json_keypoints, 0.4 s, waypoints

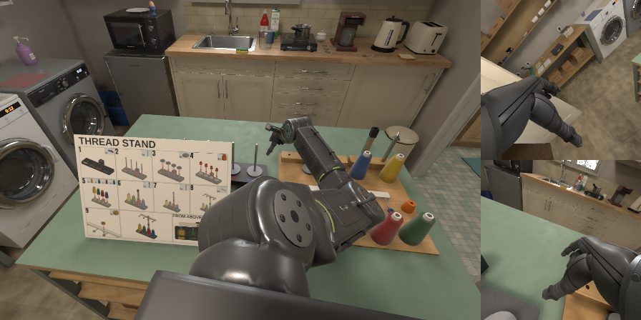R 71 -770 78, 40 -3 -91, -4 -100 2, 48, tips 13 -2 105, 12 81 105, 5 37 62, -8 34 55, -18 33 50. L 446 158 469, 0 0 -100, -100 0 0, 81, tips 13 10 103, 18 -89 104, 3 -90 105, -11 -90 102, -24 -88 86. Base. Head -80 42. Camera 65 -84 617, 13 -73 -67, -98 -17 0
{"right": {"points": [22.7, -766.5, 187.7, 72.7, -736.5, 77.4, 69.8, -804.3, 78.6], "thumb": [12.6, -1.9, 104.8], "index": [12.4, 80.6, 105.2], "middle": [5.4, 36.6, 62.2], "ring": [-8.2, 33.9, 55.3], "little": [-18.0, 32.9, 50.0]}, "left": {"points": [445.8, 157.4, 588.8, 395.4, 157.5, 468.8, 496.0, 157.7, 468.7], "thumb": [12.7, 10.3, 103.3], "index": [17.7, -89.0, 104.3], "middle": [3.3, -89.5, 105.2], "ring": [-10.5, -90.1, 102.1], "little": [-23.7, -87.9, 85.7]}, "base": [0.0, 0.0, 0.000], "head": [-1.397, 0.734]}

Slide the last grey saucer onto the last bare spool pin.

{"right": {"points": [-42.8, -740.8, 179.7, 16.5, -737.4, 70.1, -17.5, -796.1, 70.9], "thumb": [12.5, -1.8, 104.8], "index": [12.5, 80.8, 105.0], "middle": [5.4, 36.6, 61.7], "ring": [-8.2, 34.0, 54.9], "little": [-17.6, 33.0, 49.9]}, "left": {"points": [445.9, 157.6, 588.7, 395.6, 157.6, 468.7, 496.2, 157.8, 468.7]}, "base": [-0.2, 0.0, 0.000]}
